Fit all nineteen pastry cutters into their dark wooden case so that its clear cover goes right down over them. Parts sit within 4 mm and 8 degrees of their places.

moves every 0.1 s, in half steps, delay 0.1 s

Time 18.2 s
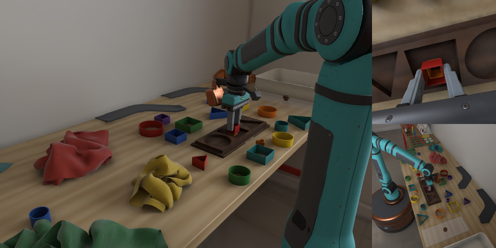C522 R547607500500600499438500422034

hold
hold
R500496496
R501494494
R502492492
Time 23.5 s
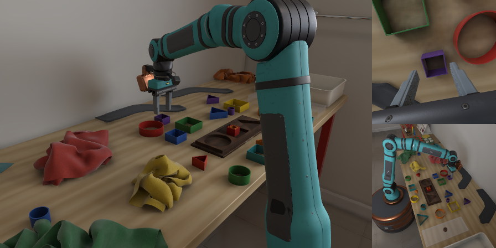C522 R481602525499600500439500421054

R500530496500502500497
R502526497
R502518497500500500497
R501510498
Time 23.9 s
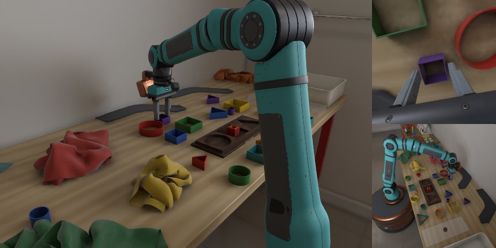C522 R481608524500600500438499422046

R501506498500500500497
hold
R501500498500500500497
hold
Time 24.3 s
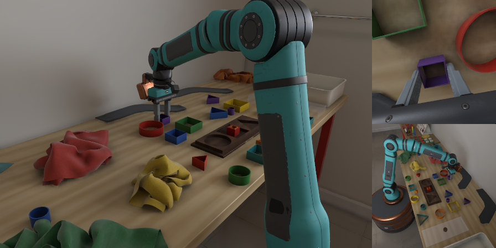C522 R481609524500600499438499422044

R501496498
R501484498
R504466498
R520446491
R544438482
